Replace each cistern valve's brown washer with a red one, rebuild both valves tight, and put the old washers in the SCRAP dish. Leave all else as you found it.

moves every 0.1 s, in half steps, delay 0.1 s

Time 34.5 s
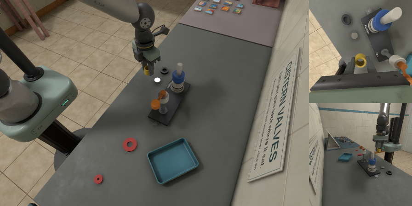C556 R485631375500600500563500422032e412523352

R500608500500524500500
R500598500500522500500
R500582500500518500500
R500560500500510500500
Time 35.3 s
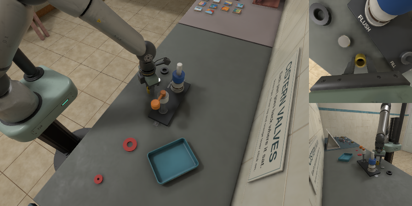C556 R485661375500600500546500411034e426537358

hold
hold
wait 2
R500476500500504500500
R504452501500506500529
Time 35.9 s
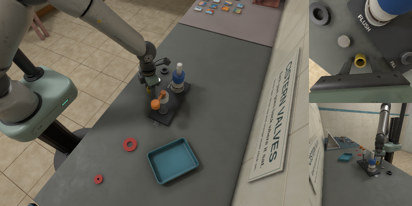C556 R485660375500600500545500411052e425536358

R519430502500508500500
R537420502500512500500
R558416502500512500500
R568420504500512500500
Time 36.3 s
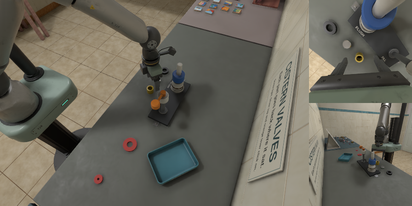C556 R491645375500600500539500408081e421532357

R575422505500512500500
R575422507500512500500
R575422505500512500500
R572434503500512500500
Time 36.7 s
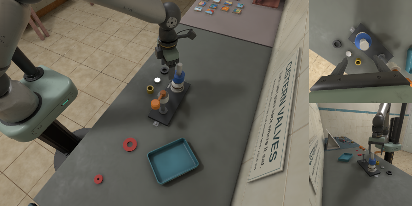C556 R509625376500600500529500404081e426537357

R556488503500514500500
R535550503500516500500
R517580503500514500500
R504578501502510498500
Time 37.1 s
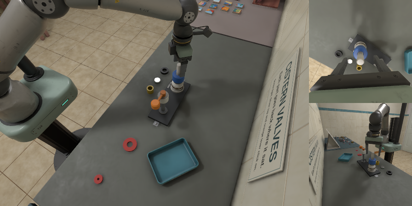C556 R518629377499600500519500402081e432545358

R500558500
R500538500500502500500
R500520500
R500510500
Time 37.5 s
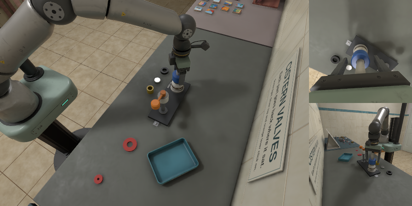C556 R518641377500600500516500401081e435550359

hold
hold
R500498500500500500460
R500498500500500500460
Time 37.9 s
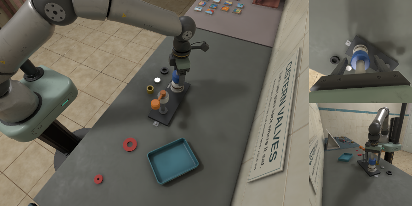C556 R518641377500600500516500401081e435550359

R500500500500500500460
R500500500500500500490
R500500500500500500490
R500500500500500500490
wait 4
R500478500
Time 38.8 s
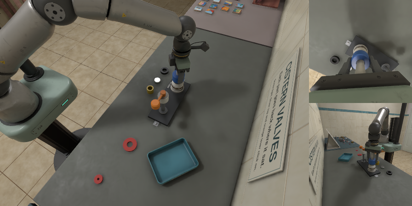C556 R518641377500600500516500401053e435550359

R500452500
R500424500
R500408500
R498396500
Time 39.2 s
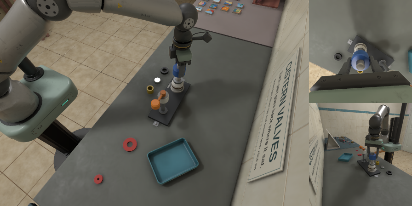C556 R518626377500600500516500401053e432545358

R501396496
R516418470
R534444440
R546472417
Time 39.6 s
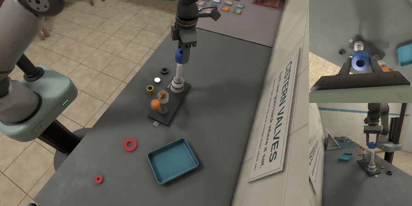C556 R522607370500600500516500401053e433545355

R549496412
R549524412
R543550422
R530576447
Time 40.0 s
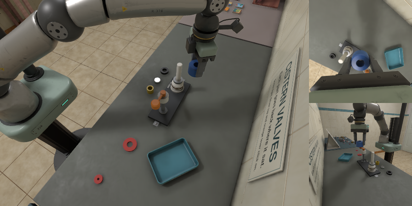C556 R532611352500600500516500401053e442559346

R515594474
R506604491
R502606498
R500608500
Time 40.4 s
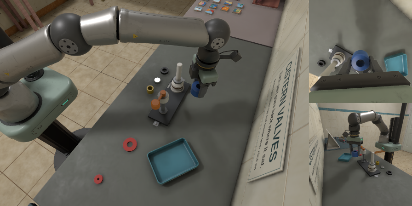C556 R534633348500600500516500401053e444564344

R500606502
R500594502
R500580500
R500558500
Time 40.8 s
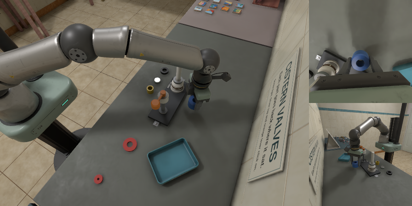C556 R534654348500600500516500401053e447571345

R500538500
R500518500
R500506500500500500520
hold
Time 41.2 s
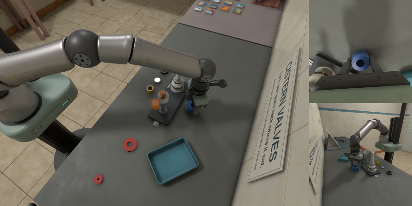C556 R534660348500600500516500401053e447574345

hold
hold
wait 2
R500478500
R500454500500500498500e491470508
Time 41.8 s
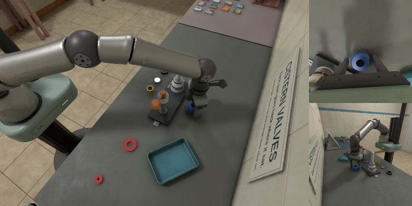C556 R534659348500600500516500401073e448574345

R495428505501502494500
R490410512502504489496
R486400519502508481500
R483400524503510477500
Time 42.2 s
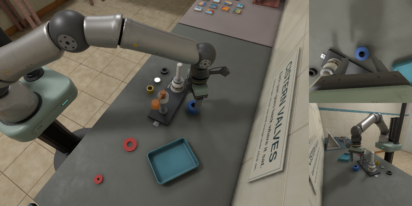C556 R532640351509600501513500401069e440555347

R479400527503510475500
R477400527502512473500
R472404532502512473500
R463414540500512471500
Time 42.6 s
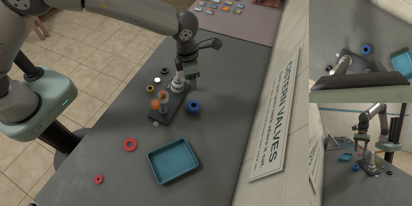C556 R527618357529596501504500400069e424533350

R452446553500512471500
R441484561500512471500
R446528556498512472500
R455564548498512472500
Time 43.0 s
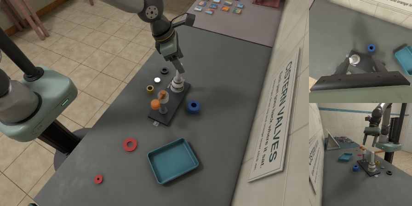C556 R517612368547588498496500400069e410522356

R463584540498510472500
R470590533496510472500
R483590528497510474500
R501584524497508478500
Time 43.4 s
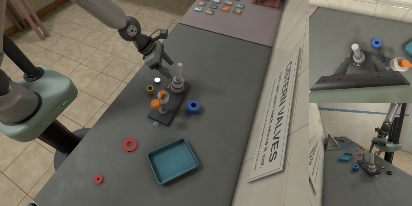C556 R509630376564576492488500401069e403525376

R530564508499506486500
R552542495
R551526491
R534516495
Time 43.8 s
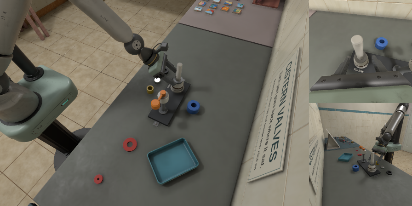C556 R518643377570571489484500401069e410540391

R516506499
R506502499
hold
hold
R502500500
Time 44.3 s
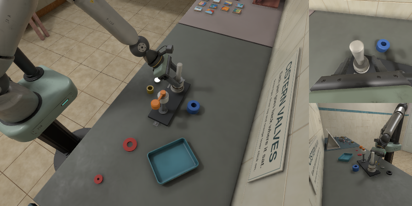C556 R520644377570571489485500401069e412541390

hold
R500500500
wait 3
R500500500500500500460
R500500500500500500460
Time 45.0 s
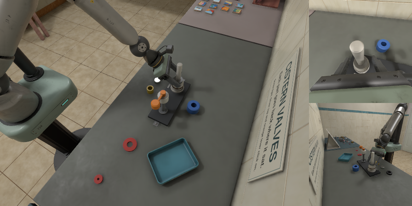C556 R520644377570571489485500401069e413541390

R500500500500500500460
R500500500500500500460
R500498500500500500490
R500498500500500500490
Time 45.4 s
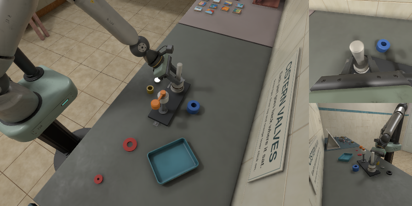C556 R520644377570571489485500401042e413541390

R500500500500500500490
R500500500
hold
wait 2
R500478500
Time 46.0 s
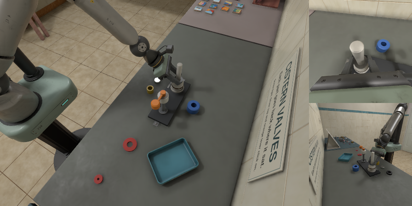C556 R520644377570571489485500401042e413541390

R500452500
R500424500
R500404500
R500394500
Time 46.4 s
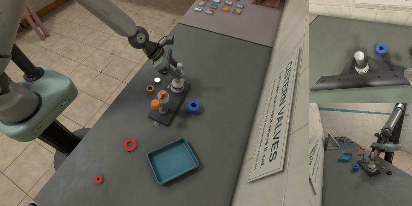C556 R520629377570571489485500401042e407532385

R500394502
R501402516
R503416536
R508448568
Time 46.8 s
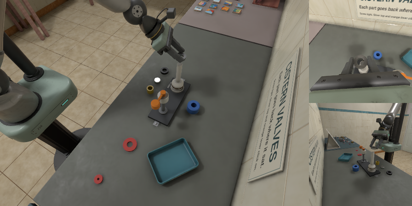C556 R520608381570571490485501401042e399524379

R509478594
R511498610
R510508608
R509530594
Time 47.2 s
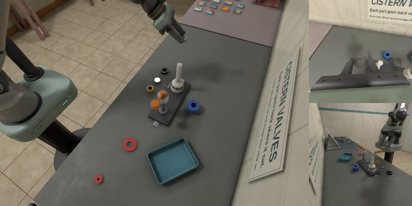C556 R522605402570571489484500401042e399531390

R509556580
R507582552
R503600524
R499608506
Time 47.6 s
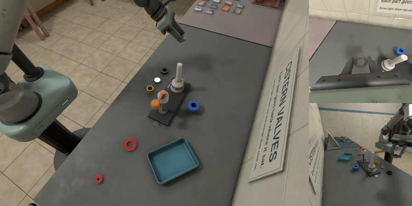C556 R524619414570571489484500401042e402540399

R500608500
R500608500
R500606498
R498596500
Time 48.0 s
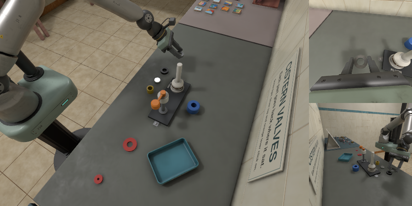C556 R524646415570571489484500401042e407556408

R498582500
R500558500
R500536500
R500518500
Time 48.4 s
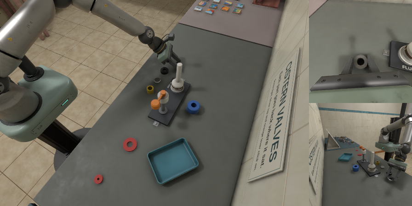C556 R524660415570571489484500401042e410566411

R500508500500500500519
hold
hold
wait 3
R500480498
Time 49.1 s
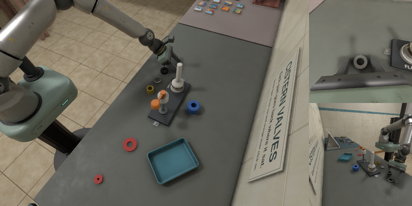C556 R524661415570571489484500401061e410567411

R497458495500500500520
R486442472
R475440448
R465446430
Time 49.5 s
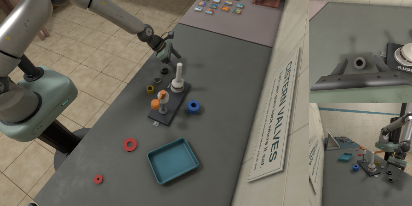C556 R522651410570571489485500401081e407555408

R458460419
R457476411
R458488409
R471500410
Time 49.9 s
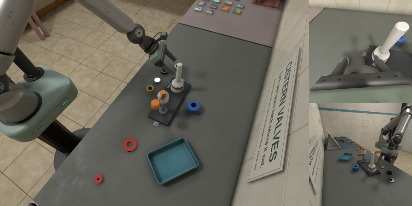C556 R514644395570571490485501401081e403545402

R491510416
R523522444
R548528476
R547524492
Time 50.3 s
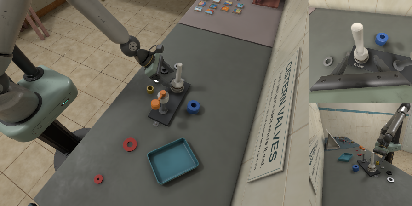C556 R514647378570571489485501401081e410543394

R532514495
R516506499
R508502498
hold
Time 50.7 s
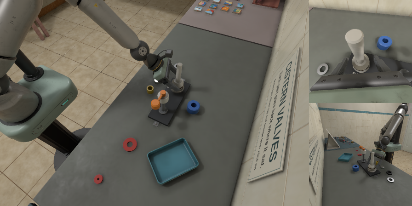C556 R520650377570571489484500401081e414545393

hold
R500500500500500500460
R500500500500500500460
R500500500500500500460
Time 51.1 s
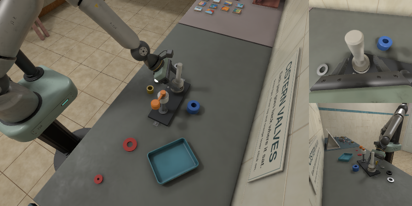C556 R520649377570571489484500401054e414545392

R500500500500500500490
R500500500500500500490
R500500500500500500490
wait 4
R500476500
R500450500
R498420500
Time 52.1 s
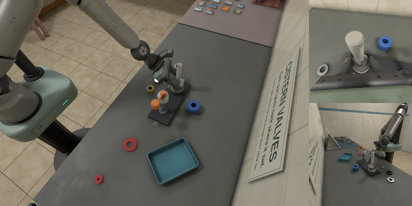C556 R520648377570571489485500401054e414544392

R500402500
R500390500
R500388500
R502388502
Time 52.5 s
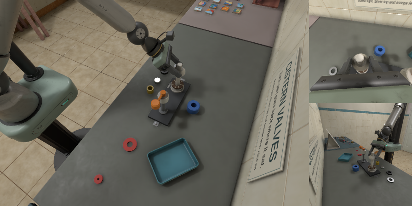C556 R520624377570571489485500401054e404528382

R508396511
R531428541
R554466572
R568492590
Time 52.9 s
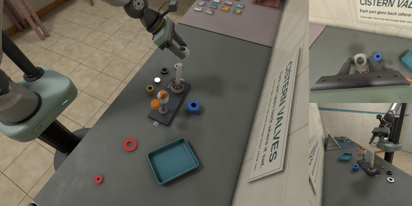C556 R523606380570571489484501401054e401524378

R568500590
R563522585
R555546576
R538576553
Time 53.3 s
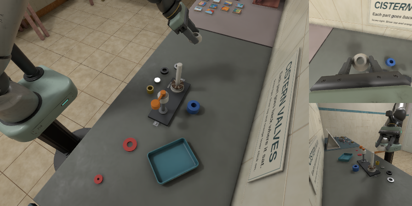C556 R539608402569571489484500401054e415542388

R520598526
R508610509
R500612502
R498612500
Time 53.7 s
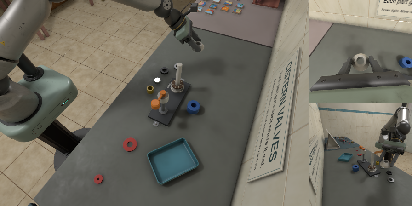C556 R543626407570571489484500401054e420552393

R500610500
R500602498
R500586498
R500562500
